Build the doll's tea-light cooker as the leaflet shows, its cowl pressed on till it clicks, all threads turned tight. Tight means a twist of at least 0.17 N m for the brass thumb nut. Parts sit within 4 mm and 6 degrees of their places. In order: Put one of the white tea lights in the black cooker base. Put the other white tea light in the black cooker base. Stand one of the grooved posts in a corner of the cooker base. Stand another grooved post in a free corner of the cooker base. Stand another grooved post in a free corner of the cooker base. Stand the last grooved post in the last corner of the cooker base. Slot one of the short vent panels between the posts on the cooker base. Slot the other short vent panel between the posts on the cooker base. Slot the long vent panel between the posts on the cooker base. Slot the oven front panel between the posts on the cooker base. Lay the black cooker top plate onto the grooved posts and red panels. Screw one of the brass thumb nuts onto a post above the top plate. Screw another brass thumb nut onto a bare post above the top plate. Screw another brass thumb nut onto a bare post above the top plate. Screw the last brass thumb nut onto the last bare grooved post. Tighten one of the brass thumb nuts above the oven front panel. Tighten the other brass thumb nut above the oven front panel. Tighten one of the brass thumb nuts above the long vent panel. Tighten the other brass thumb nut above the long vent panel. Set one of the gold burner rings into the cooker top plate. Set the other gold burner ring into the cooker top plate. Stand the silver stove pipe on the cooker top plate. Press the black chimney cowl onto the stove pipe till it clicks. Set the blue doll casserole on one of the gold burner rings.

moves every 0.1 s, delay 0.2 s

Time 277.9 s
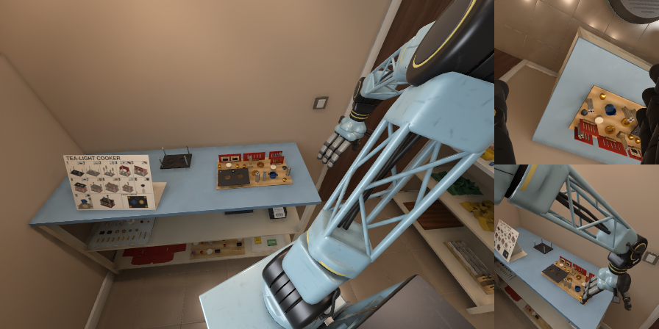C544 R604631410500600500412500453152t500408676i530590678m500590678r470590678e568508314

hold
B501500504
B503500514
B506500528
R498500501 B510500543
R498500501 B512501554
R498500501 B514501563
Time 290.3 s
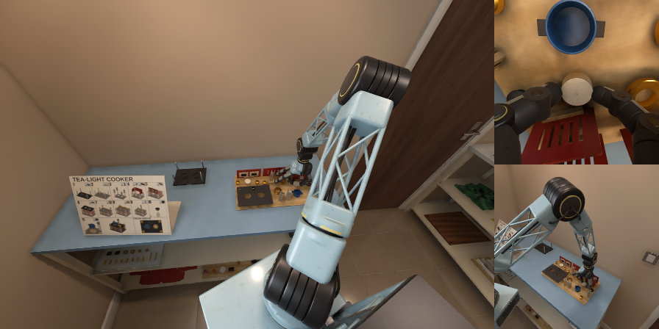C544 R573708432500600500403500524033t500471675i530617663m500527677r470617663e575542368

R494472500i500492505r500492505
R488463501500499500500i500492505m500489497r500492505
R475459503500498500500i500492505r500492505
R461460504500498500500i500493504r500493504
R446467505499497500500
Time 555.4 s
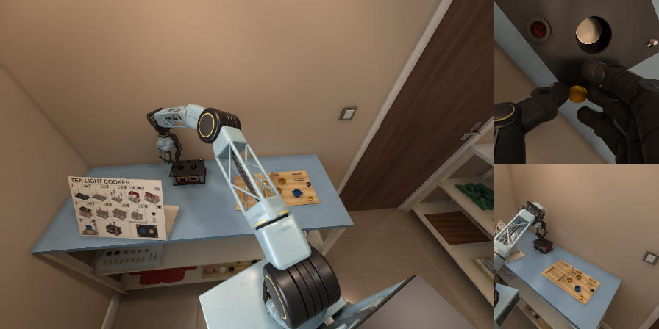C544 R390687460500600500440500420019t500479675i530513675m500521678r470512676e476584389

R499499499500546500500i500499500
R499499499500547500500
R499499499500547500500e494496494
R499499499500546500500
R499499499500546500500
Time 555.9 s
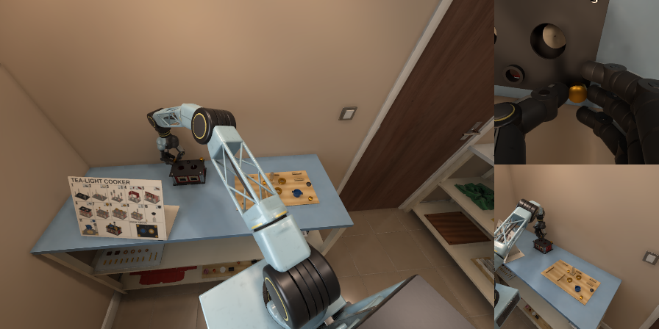C544 R391687460500600500401500490019t500479675i530513675m500521678r470511676e472581386

R499499499501547500500
R499499499501547500500
R499499499500546500500
R498499500500546500500
R499499500500546500500
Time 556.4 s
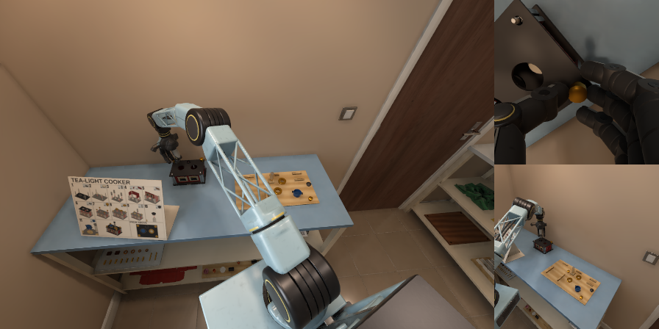C544 R391687460500600501426499567019t500479675i530512675m500521679r470511676e468579383

R499499500500546500500
R499499500500546500500e492501495
R499499500500546500500m500487496
R499499500500533500500
R500499501500515500500
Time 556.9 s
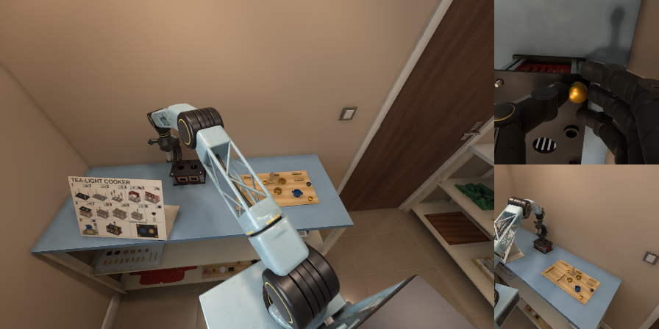C544 R391687460500600500500500600019t500479675i530512675m500521679r470511676e464578379

R500499501
hold
Rt500511496m500488496
Rt500505499m500495499
Rt500499500m500500501
R500499500500487500500i500501500m500501500r500501500
R500500500500469500500
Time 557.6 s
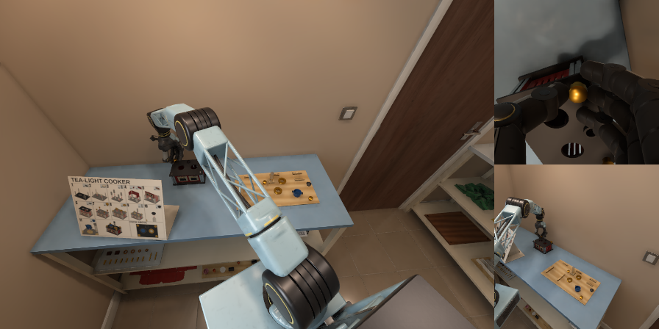C544 R391687460500600500529500596019t500479675i530512675m500521679r470511676e462578378

R500500500500457500500t500500499i500502500m500501499r500502500
R501500501499454500500t500498499i500503500m500502499r500503500
R501500500499455500500t500495500i500507501m500504500r500507501
R501500500500455500500t500494501i500508502m500503500r500510502
R500500500500455500500i500508502m500501500r500509502
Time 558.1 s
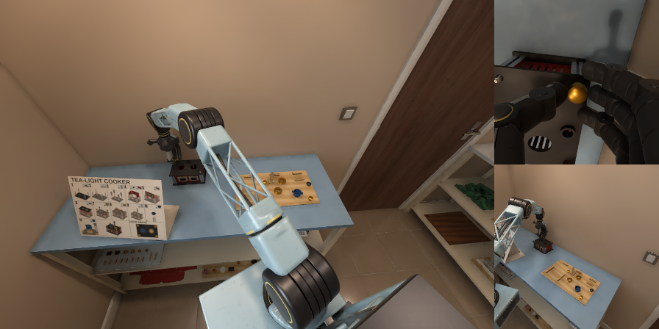C544 R390687460500600501485500599023t500477675i530514675m500523679r470512676e465578380

R500500500500454500500t500499500r500507501
R500501500500454500500i500504501
R501500500500455500500
R500499499500455500500e510505510
R500500500499455500500
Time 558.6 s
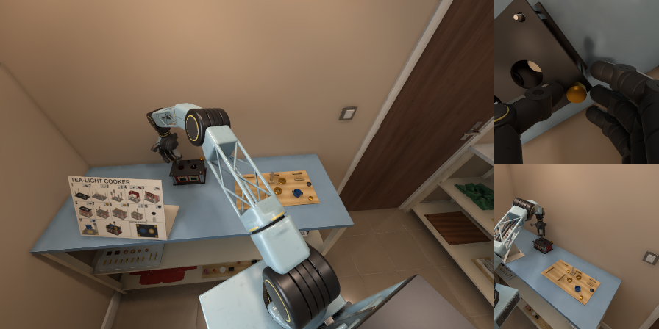C544 R391687460500600501417500556031t500472676i530523678m500526679r470524678e469579383

R500500500499455500500
R501500500500455500500
R500500499500454500500
R500500500500455500500
R500500501500455500500
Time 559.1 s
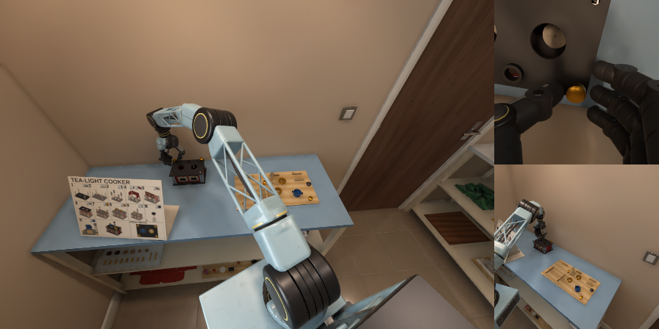C544 R391687460500600500405500470030t500473675i530525678m500526679r470525678e474582387

R500500500500455500500
R500500500500455500500
R500500500500455500500
R500500500500454500500
R500500499500454500500e508509508
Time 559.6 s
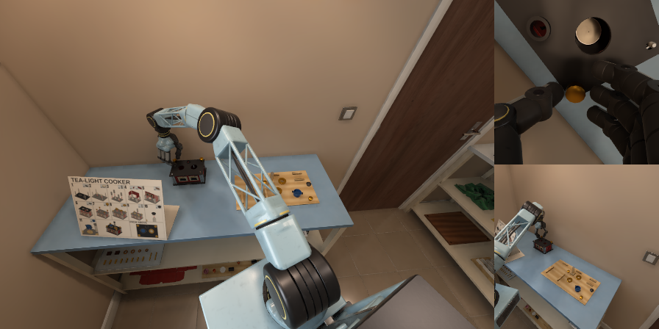C544 R390687460500600500457500410030t500473675i530525678m500526679r470525678e477584390

R501500500499455500500
R501500501499462500500
R500500500500478500500
hold
hold
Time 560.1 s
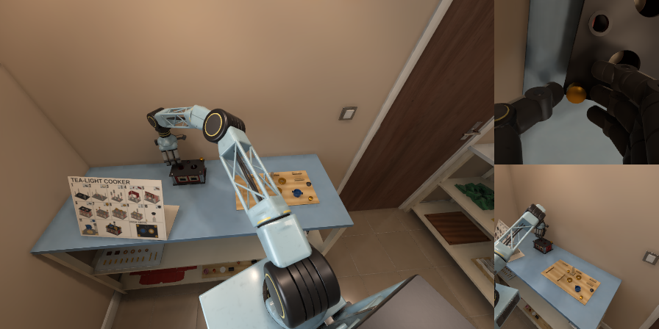C544 R391687460500600499533499406030t500473675i530525678m500526679r470525678e480588393

hold
Rt500502500i500497500m500496499r500498500
Rt500504500i500495500m500494499r500496500
Ri500495500
Rt500504500i500495500m500495500r500496500
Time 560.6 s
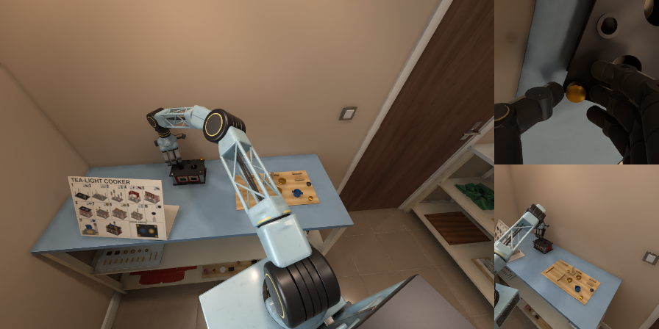C544 R391687460500600500539500408027t500474675i530524678m500524678r470524678e481588393

Rt500499500i500496500m500496500r500496500
R500500500500503500500t500499500i500500499m500501500r500501500
R500500500500518500500t500505498i500499499m500498499r500499499
R500500500500534500500t500511497i500496499m500495498r500497499
R500500500500542500500t500514495i500494498m500493497r500494498
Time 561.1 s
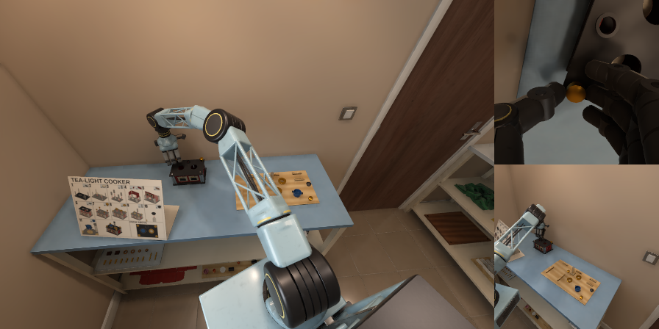C544 R390687460500600500538500407022t500475676i530518678m500521678r470519678e481588393

R500500499500544500500m500492498
R500499499500545500500t500512496i500496499m500491497r500496499
R500499499500545500500i500498500
R500499498500544500500m500490497
R499499498500544500500i500499500m500489497r500499500
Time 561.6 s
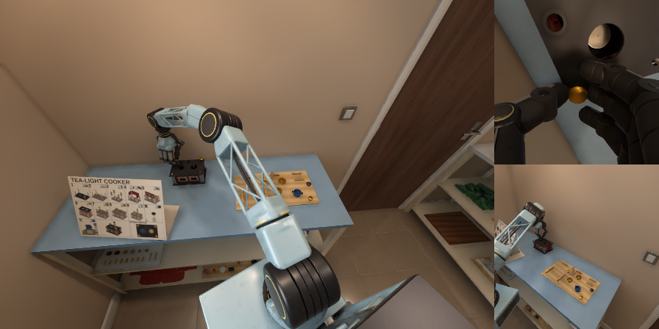C544 R391687460500600500468500405019t500479675i530513676m500521678r470515676e478585391

R499499499500546500500e494495495
R499499499501546500500i500499500r500499500
R499499499501546500500t500512496
R499499499500546500500m500488497
R499499499500546500500i500499500
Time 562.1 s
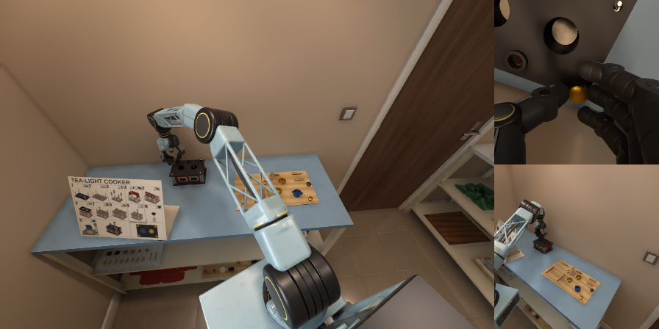C544 R391687460500600500406500466019t500480675i530511676m500522678r470513676e474582388

R498499499500546500500r500499500
R498499500500546500500m500487496
R499500500500546500500m500488496e493499495
R499500500500546500500t500511496
R499499500500547500500i500501500r500501500
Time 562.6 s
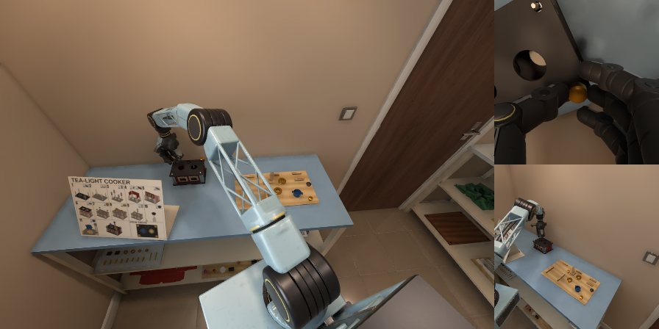C544 R391687460500600500411500546019t500479675i530510676m500521678r470512676e470580384

R499499500500547500500t500510497m500489497
R499500500500546500500
R500500501500546500500
R500500501500546499500t500509497
R500500501500546499500m500489497r500501501
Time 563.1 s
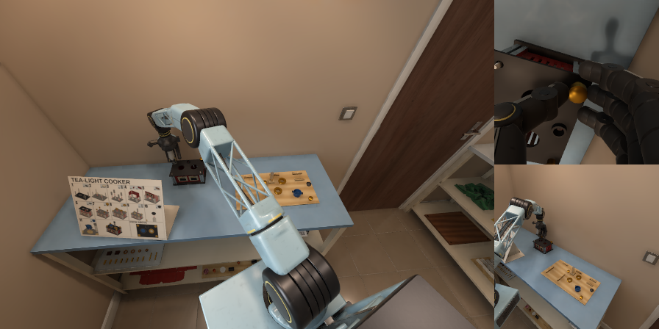C544 R391687460500600500475500597019t500479676i530511676m500521679r470512676e466578381

R500500501501533500500t500508497i500501501m500490497
R500500500501515500500
hold
Rt500507497i500501500r500501500
Rt500506498m500492497
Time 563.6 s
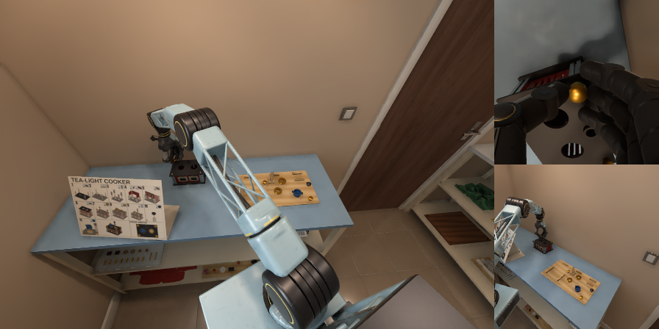C544 R390687460500600500530500596019t500479676i530512677m500521679r470514677e462578378

Rt500503499m500496499
Rt500501500m500500501r500499500
R501500501500487500500t500499500m500501500r500501500
R501500501500469500500i500501500
R501500500499458500500t500499499i500502500m500501499r500502500
R501500500499455500500t500498500i500503500m500502500r500502500
R500500500500454500500t500495500i500507501m500505500r500507501e512502509
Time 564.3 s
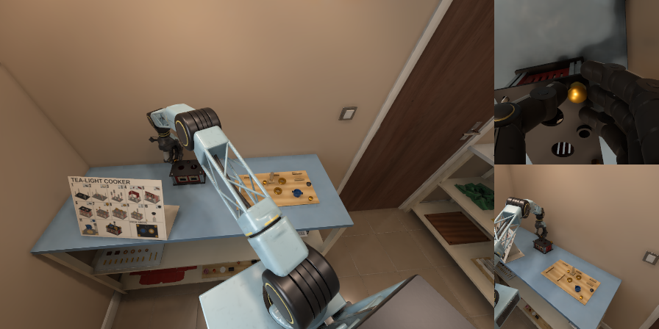C544 R391687460500600500509499600022t500477676i530513676m500523679r470515677e463578378

R500500500500454500500t500494500i500510501m500503500r500508501
R501500500500455500500t500496500m500501499r500507501
R500500500499455500500t500499500i500505501
R500500500499455500500i500503501
R500500500500455500500r500502500
